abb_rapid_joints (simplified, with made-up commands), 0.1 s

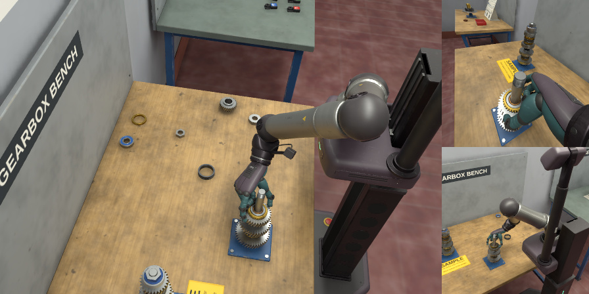R joints -74 59 -53 132 -56 -77 79, 311 276 174, -35 35 -87, 71 70 0, 49, tips 17 6 121, 13 95 124, 6 44 67, -10 41 58, -22 41 52. Torso joints 805. Base. Camera 389 967 1236, 4 -65 -76, -99 -14 6
MoveAbsJ [-73.7,58.7,-53.5,132.0,-56.3,-76.9,79.3], v10, fine, tool0;
g_MoveTo 49.1;
Set_thumb [17.2,5.5,121.3];
Set_index [13.2,95.5,123.5];
Set_middle [6.2,43.8,67.1];
Set_ring [-9.8,41.3,58.1];
Set_little [-21.9,40.6,51.8];
Set_torso [804.6];
Set_base [0.0,0.0,0.0];

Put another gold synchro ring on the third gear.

MoveAbsJ [-73.8,58.7,-53.4,132.0,-56.2,-76.8,79.3], v10, fine, tool0;
g_MoveTo 70.6;
Set_thumb [16.1,-11.5,123.3];
Set_index [15.1,105.3,123.7];
Set_middle [6.1,43.8,73.1];
Set_ring [-9.9,41.1,61.7];
Set_little [-21.9,40.6,56.8];
